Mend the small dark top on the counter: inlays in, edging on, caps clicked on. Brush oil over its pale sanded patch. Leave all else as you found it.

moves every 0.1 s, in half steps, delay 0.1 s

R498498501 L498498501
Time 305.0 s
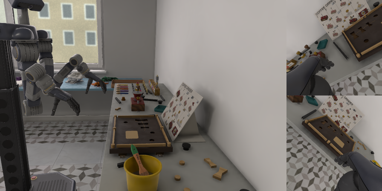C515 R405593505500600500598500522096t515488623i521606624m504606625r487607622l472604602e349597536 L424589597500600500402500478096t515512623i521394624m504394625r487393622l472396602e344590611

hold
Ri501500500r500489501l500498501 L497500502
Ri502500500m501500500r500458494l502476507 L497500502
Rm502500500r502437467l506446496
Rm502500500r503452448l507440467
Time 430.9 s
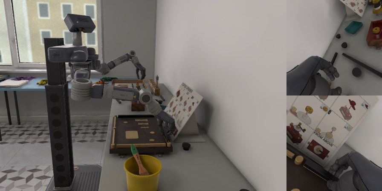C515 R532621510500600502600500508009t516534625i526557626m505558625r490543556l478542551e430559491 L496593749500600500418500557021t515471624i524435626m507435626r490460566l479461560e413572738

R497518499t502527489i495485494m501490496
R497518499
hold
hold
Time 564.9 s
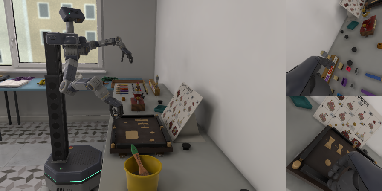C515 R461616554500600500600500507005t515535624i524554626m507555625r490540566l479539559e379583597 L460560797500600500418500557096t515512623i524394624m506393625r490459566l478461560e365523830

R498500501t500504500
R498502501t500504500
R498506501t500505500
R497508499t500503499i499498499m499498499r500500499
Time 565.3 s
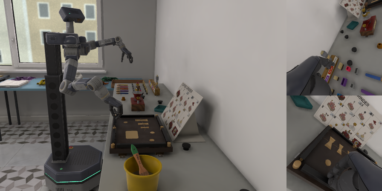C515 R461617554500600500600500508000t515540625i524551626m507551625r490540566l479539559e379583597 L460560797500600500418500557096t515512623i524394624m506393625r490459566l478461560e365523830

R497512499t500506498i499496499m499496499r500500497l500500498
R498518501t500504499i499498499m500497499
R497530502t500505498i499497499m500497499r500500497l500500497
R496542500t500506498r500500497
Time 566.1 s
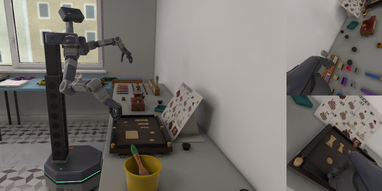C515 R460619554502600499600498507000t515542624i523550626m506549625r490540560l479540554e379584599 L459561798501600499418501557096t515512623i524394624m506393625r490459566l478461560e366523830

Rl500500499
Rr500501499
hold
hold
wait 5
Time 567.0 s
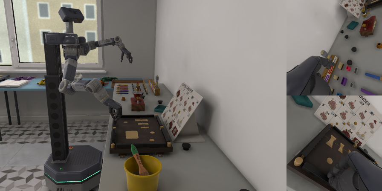C515 R460620554501600499600499507000t515542624i523550626m506549625r490542559l479541553e378584598 L459560798501600499418501557096t515512623i524394624m506393625r490459566l478461560e366523830

hold
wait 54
R498518501501500502500
R498486501500500500500
R500472500
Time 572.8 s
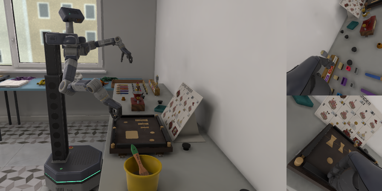C515 R460619554500600499600500507000t515542624i523550626m506550625r490542559l479541553e378584598 L459560797500600500418501557096t515512623i524394624m506393625r490459566l478461560e366523830

R497466502
R493478504
hold
R498500501
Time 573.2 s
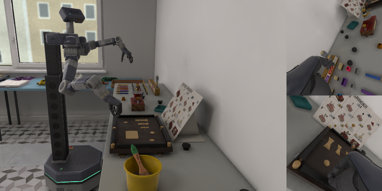C515 R460614554501600499600499507000t515542624i523550626m506549625r490542559l479541553e378584597 L460560797500600500418500557096t515512623i524394624m506393625r490459566l478461560e365523830

hold
hold
Rt500503499i500498499m500499499
R497500502r500500501l500500501
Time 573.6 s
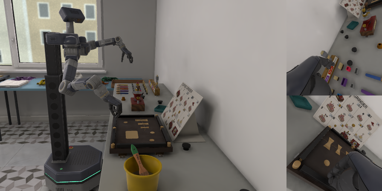C515 R460615554501600499600499507000t515542624i523550626m506549625r490542559l479541553e377584597 L460560797500600500418500557096t515512623i524394624m506393625r490459566l478461560e366523830

hold
R498502501r500500501
hold
Rr500500501l501500501
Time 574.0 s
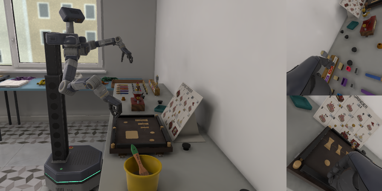C515 R460615555501600499600499507000t515541624i524550625m506550625r490542560l478541554e377584598 L460560797500600500418500557096t515512623i524394624m506393625r490459566l478461560e366523830

hold
R498498501e491494493
Re478482483
Re470472473
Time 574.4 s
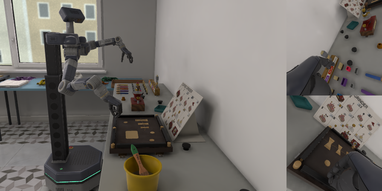C515 R460615555501600499600499507000t515541624i524550625m506550625r490542561l479541555e375582596 L460560797500600500418500557096t515512623i524394624m506393625r490459566l478461560e366523830

Re469468472
R498500501e471466471
Re474462471
Re475458473
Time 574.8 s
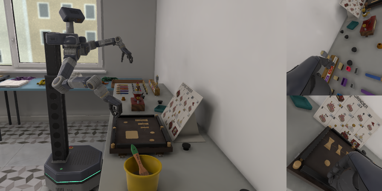C515 R460615555501600499600499507000t515541624i524550625m506550625r490542561l479541555e370577591 L460560797500600500418500557096t515512623i524394624m506393625r490459566l478461560e365524830

R498498501e478454474
Re482452473
Re485450474
R499500503e489450477
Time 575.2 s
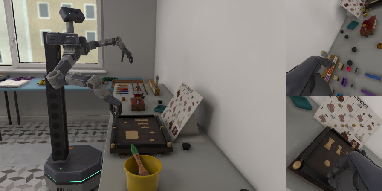C515 R460615555501600499600499507000t515541624i524550625m506550625r490542561l479541555e365567585 L460560797500600500418500557096t515512623i524394624m506393625r490459566l478461560e366523830

Re494460482
R498498501
hold
hold
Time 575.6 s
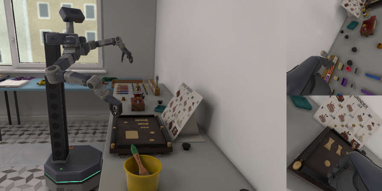C515 R460615555501600499600499507000t515541624i524550625m506550625r490542561l479541555e363559581 L460560797500600500418500557096t515512623i524394624m506393625r490459566l478461560e366523830

hold
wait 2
R498478501t500501500i499500500m500501500e497484495
R499454503t500489501i502512502m500513502r500500502l500500501e495474491
R500426516t500474501i501527501m501523501r500498503l500500502e493462488
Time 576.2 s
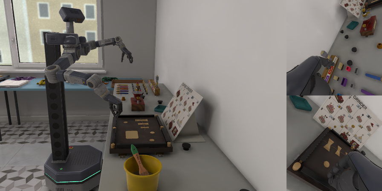C515 R460612555501600499600499507000t515541624i524551626m506551625r490542561l479541555e363557581 L460560797500600500418500557096t515512623i524394624m506393625r490459566l478461560e366523830

R506408538t500470500i500533500m500525500r500498504e490454487
R514412571500498500500i499522498m500522499l500500502e493454488
R520428602r500500502e501460490
R524446620500498500500e511462491
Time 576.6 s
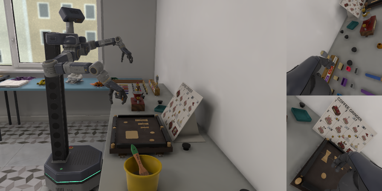C515 R464592569501600498600499508058t515510625i524584625m507583625r490540565l479541558e361546578 L460560797500600500418500557096t515512623i524394624m506393625r490459566l478461560e366524830

R526460626502498499500l500499501e521468492
R526466626502498499500e535472493
R526466626e547468493
R526466626502498499500l500499501e561470497
